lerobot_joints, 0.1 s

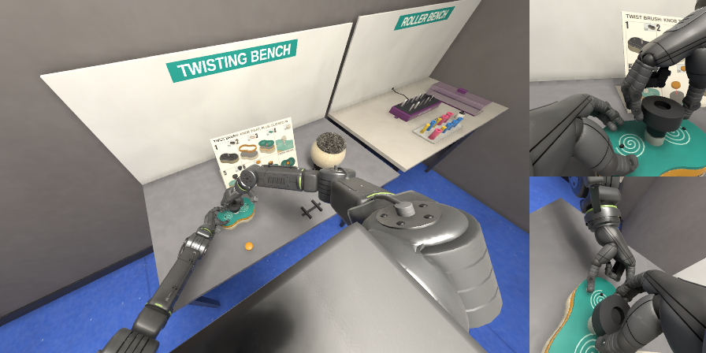R joints 41 33 -67 74 80 -44 -47, 502 -118 103, -2 -3 -100, 34 94 -3, 47, tips 13 7 105, 21 67 105, 5 67 105, -8 34 55, -18 33 50. L joints 19 8 -53 62 5 -9 73, 501 -66 67, 9 -71 -70, -99 -3 -10, 41, tips 14 -13 104, 20 -67 105, 5 -67 105, -8 -34 56, -17 -33 50. Torso joints 927. Base. Head -31 52. Camera 114 -39 791, 53 -32 -79, -52 -85 0
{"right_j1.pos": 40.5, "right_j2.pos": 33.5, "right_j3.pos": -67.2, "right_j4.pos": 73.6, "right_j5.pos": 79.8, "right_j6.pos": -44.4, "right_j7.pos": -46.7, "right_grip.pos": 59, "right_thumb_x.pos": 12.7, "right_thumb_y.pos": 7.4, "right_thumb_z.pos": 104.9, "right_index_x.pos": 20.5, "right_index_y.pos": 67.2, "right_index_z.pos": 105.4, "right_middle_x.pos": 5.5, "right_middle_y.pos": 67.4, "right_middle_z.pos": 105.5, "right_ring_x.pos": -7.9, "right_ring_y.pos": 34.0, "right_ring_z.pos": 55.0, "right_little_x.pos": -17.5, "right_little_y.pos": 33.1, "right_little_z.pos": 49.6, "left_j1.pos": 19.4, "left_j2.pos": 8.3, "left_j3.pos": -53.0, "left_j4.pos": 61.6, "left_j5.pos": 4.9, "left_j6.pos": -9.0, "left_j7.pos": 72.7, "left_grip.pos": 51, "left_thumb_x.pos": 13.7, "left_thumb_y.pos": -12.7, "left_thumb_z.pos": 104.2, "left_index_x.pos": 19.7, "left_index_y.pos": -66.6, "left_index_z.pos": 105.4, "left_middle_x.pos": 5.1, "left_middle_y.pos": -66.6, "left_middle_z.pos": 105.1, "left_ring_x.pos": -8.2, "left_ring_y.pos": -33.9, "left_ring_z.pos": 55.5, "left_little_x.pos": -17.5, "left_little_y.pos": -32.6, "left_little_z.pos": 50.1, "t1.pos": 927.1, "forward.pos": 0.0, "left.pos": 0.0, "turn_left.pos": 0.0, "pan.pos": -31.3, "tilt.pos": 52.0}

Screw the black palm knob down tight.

{"right_j1.pos": 25.7, "right_j2.pos": 31.8, "right_j3.pos": -53.1, "right_j4.pos": 87.4, "right_j5.pos": 31.6, "right_j6.pos": -45.5, "right_j7.pos": 13.7, "right_grip.pos": 38, "right_thumb_x.pos": 13.6, "right_thumb_y.pos": 28.0, "right_thumb_z.pos": 101.8, "right_index_x.pos": 18.5, "right_index_y.pos": 55.1, "right_index_z.pos": 103.4, "right_middle_x.pos": 4.5, "right_middle_y.pos": 55.5, "right_middle_z.pos": 102.6, "right_ring_x.pos": -7.9, "right_ring_y.pos": 34.0, "right_ring_z.pos": 52.5, "right_little_x.pos": -17.5, "right_little_y.pos": 33.0, "right_little_z.pos": 47.6, "left_j1.pos": 19.5, "left_j2.pos": 7.6, "left_j3.pos": -52.9, "left_j4.pos": 59.5, "left_j5.pos": 4.5, "left_j6.pos": -8.3, "left_j7.pos": 72.5, "left_grip.pos": 59, "left_thumb_x.pos": 2.8, "left_thumb_y.pos": -8.1, "left_thumb_z.pos": 103.8, "left_index_x.pos": 19.7, "left_index_y.pos": -66.8, "left_index_z.pos": 105.4, "left_middle_x.pos": 3.0, "left_middle_y.pos": -69.3, "left_middle_z.pos": 106.2, "left_ring_x.pos": -9.1, "left_ring_y.pos": -34.0, "left_ring_z.pos": 55.6, "left_little_x.pos": -17.1, "left_little_y.pos": -32.7, "left_little_z.pos": 50.1, "t1.pos": 926.2, "forward.pos": 0.0, "left.pos": 0.0, "turn_left.pos": 0.0, "pan.pos": -31.2, "tilt.pos": 52.0}
